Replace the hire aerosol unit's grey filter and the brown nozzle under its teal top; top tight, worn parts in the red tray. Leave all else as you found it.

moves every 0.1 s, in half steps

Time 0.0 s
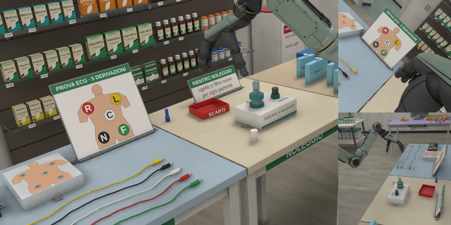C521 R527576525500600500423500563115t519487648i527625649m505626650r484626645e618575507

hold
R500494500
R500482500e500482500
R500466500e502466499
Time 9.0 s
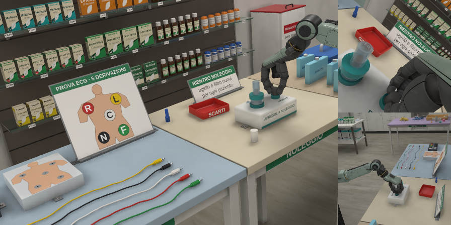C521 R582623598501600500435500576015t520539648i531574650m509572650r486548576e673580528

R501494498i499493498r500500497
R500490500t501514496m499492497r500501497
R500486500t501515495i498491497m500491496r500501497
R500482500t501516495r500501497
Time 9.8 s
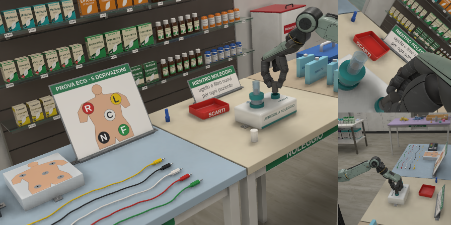C521 R582616598500600501434500576014t520539648i531573650m508571650r486550568e672580529

R501490498
R500498500
hold
hold
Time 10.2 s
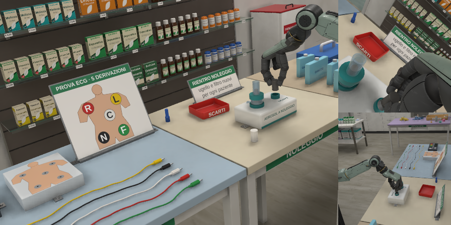C521 R582615598500600500434500576014t520539648i531573650m507571650r486551568e672580529

R492488504500496500500
R481480508500494500500
R455492520500492500500
R431512532500490500500
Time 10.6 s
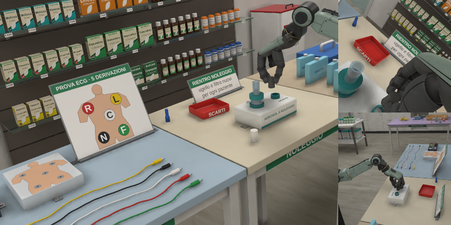C521 R577612600500600500431500573014t520539648i531573650m507571650r486551568e667580532

R413524541500488500500
R405526542500486500500
R402526542499486502500
R404526543500488503500
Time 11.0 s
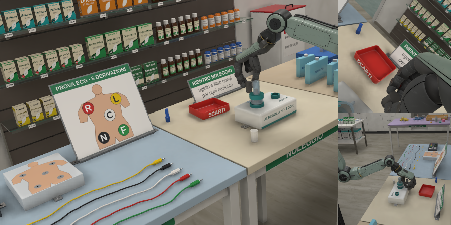C521 R557618609501600500425501566014t520539648i531573650m507571650r486551568e651577544

R404526543502488501500
R405526542502486501500
R413524538500488503500
R424520534500490503500
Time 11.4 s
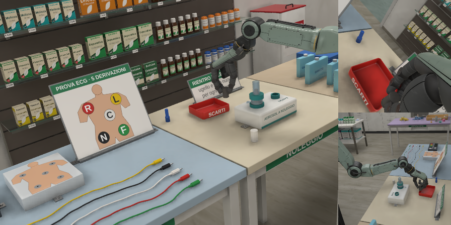C521 R536624619501600499419501558014t520539648i531573650m507571650r486551568e634570556

R444514525503492503500
R465508515503494503500
R484504507
hold
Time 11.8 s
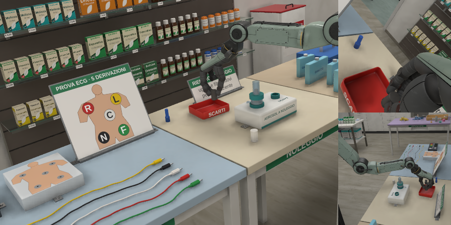C521 R527626623501600501416500554014t520539648i531573650m507571650r486551568e626565561

hold
hold
R500514500
R498526499i498490496m500493497r500501500
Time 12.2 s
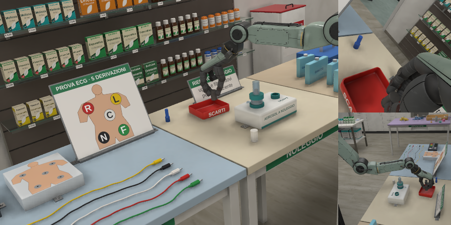C521 R528627623500600501416500554014t520539648i531573650m507571650r486551568e626565561

R498536499
R498540499
R498534499
R500524500
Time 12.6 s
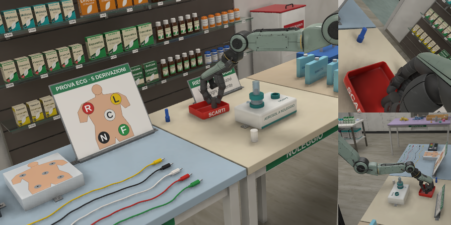C521 R527635622500600501416500554014t520539648i531573650m507571650r486551568e625564561

hold
R501502498
hold
hold
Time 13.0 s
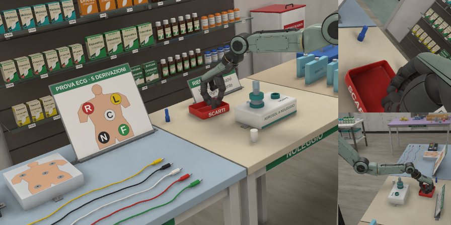C521 R527636622500600501416500554014t520539648i531573650m507571650r486551568e625564561

R500502500498498499500t500513496i499492498m500494498
Rt500505499i500497499m500498499
R500502500500496500500t500499500i500501500m500501500
hold
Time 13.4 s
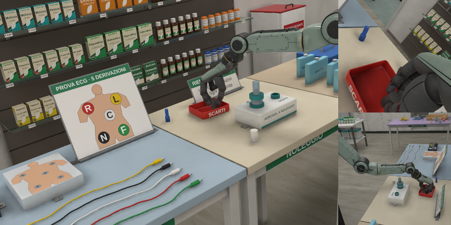C521 R527636622500600501415500552017t520538648i531575650m507572650r486551568e625564562

R500502500500498500500t500499500i499501500m500501500
R500500500500498500500m500501500
R500486500500498500500t500497500i500503500m500503500
R500468500500498500500t500493500i500507500m500509500r500499503
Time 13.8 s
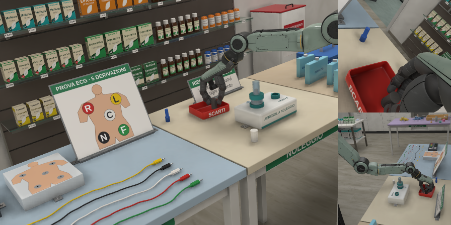C521 R527634622500600500414500551022t519535649i530577650m507575650r486551568e625564562

R503446497500496500500t500490500i500510500m500512500r500498507
R506430487500494500500t500492500i500508500m501510500r500497508
R510424465500490500500r500499507
R516430441498488499500r500499505
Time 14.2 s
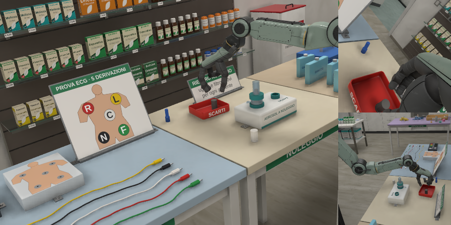C521 R529619617500600501411499546041t519526648i531586650m508586650r486549577e628567559

R523454421498490499500r500500503
R528478407498490499500
R531494401498490499500
R529500400498492499500
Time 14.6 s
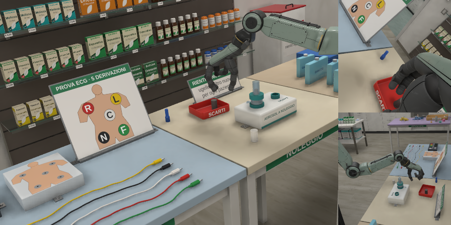C521 R535615597500600501408500540042t519526649i531586650m508587650r486548579e637573549

R529502400498492499500
R529502400498490499500
R529502400498490499500
R529502400497492500500
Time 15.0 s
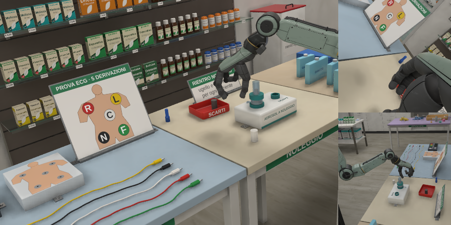C521 R542615575500600501406500534042t519526649i531586650m508587650r486548579e648577539

R531504401497492500500
R531504401498490499500
R529506403498490499500
R528514407498490499500
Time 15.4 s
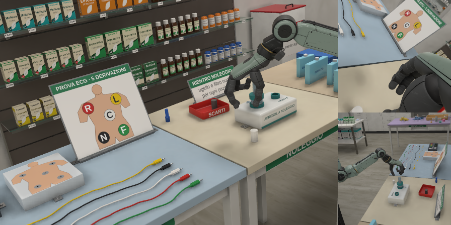C521 R548616553500600501404500527042t519526649i531586650m508587650r486548579e659580533

R521534429498492499500
R514550454498492499500
R506548477499494502500
R502534494499496502500
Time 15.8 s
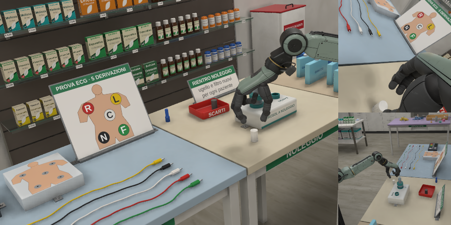C521 R551625544500600501403500522042t519526649i531587650m508587650r486548579e666580531

R500518500
hold
hold
hold
R504512501t500503500i500496500m500497500
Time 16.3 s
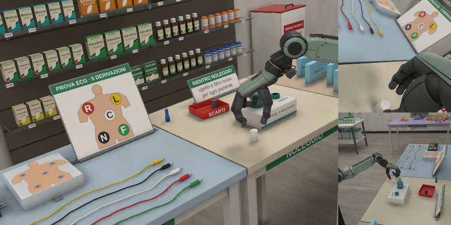C521 R551627544500600501402500522042t519526649i531587650m508587650r486548579e666580531

R507524501t500505500i500495500m500495500
R504532501i500495500m500495500
R503534500t500504500i500495500m500495500
R503532500t500504500i500495500m500495500
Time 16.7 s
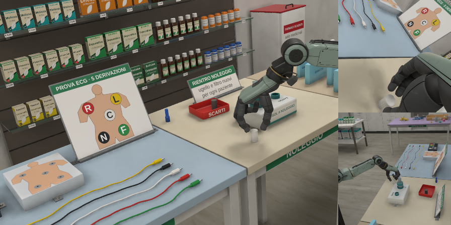C521 R552633544500600500402500522031t519531649i531580650m508581650r486548579e668580531

R502524501i500495500m500495500
R500512500t500504500i500495500m500495500
R500504500t500504500i500495500m500495500
Rt500504500i500494500m500495500
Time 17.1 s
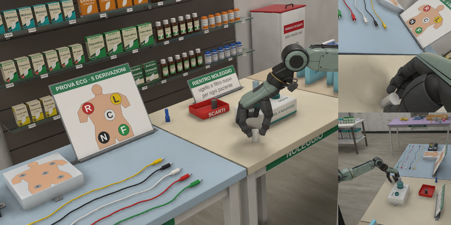C521 R552637544500600500402500522020t520535649i531574650m508574650r486548579e668580531

Rt500501500i500494500m500495500
Rt500503499i500498499m500499499
Rt501511497i499497498m500497498r500500498
Rt502518495i499494497m499494497r500500496
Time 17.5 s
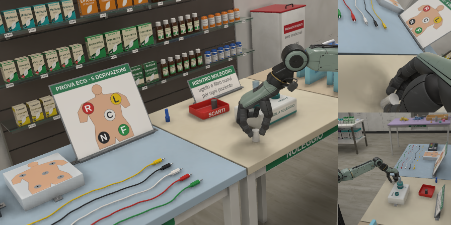C521 R552636544500600500402500522017t519536648i531572650m508572650r486549579e668580531

Rt502518495i498492497m499493497
R500498500i498491497m499492497r500500497
R500484500500502500500i498490497r500500497
R502466501500504500500r500501497
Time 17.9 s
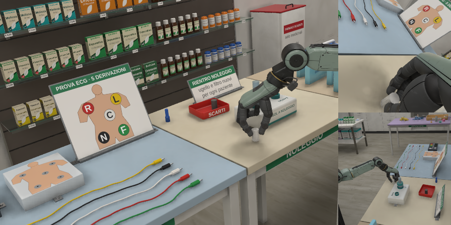C521 R552635544500600500403500522015t520538648i530572650m507571649r486549574e668580531

R503444505500510500500r500501497
R507424511498518499500m500493497r500501497
R512410523498522499500
R520408539500524500500t501517495r500501497
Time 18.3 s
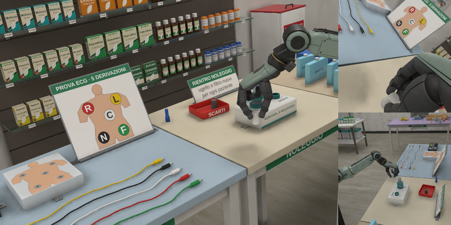C521 R554619547500600500406500534015t520538648i531572650m508571649r486550570e667580531

R530420555501526498500
R539434570501528498500
R544450582501526498500r500501499
R549464589500524497500
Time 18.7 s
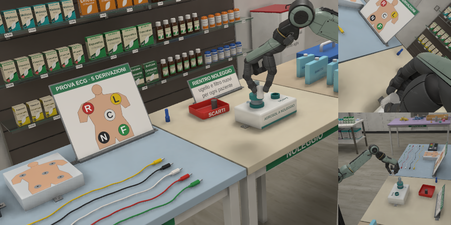C521 R562604562499600500414499552015t519538648i531572650m508571649r486551568e667580531

R550470591500522497500
R551474593501522498500
R551482593501524498500
R550492591501524498500
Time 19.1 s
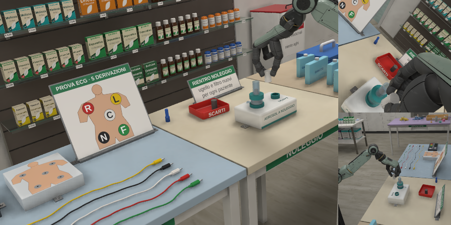C521 R573598582500600499425500566015t519538648i531572650m508571649r486552568e667580532

R546520586501528498500
R541548574503532500500
R528570548504528498500
R514576524501522498500
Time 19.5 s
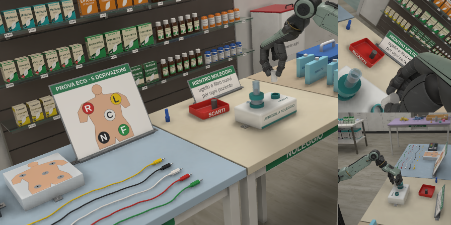C521 R581607597500600499440500580015t519538648i531572650m508571649r486552568e669580531

R505562509501514498500
R502540501503508500500
R500520500
hold
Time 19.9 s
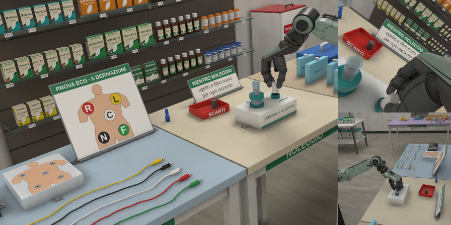C521 R582617598500600500446500584015t519538648i531572650m508571649r486552568e672580529

hold
hold
R500506497
R500510497
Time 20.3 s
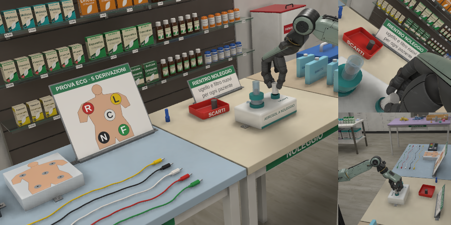C521 R582618598500600500446500584015t519538648i531572650m508571649r486552568e672580529

R500512500
R500514500
R501514498
R501516498
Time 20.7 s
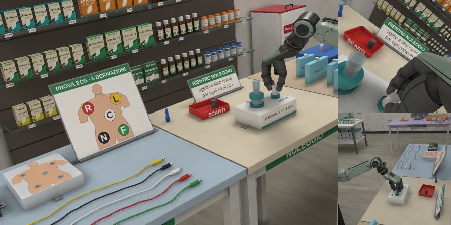C521 R582620598500600500446500584015t519538648i531572650m508571649r486552568e672580529

R501518498
R501520498
R501522498
R501520498
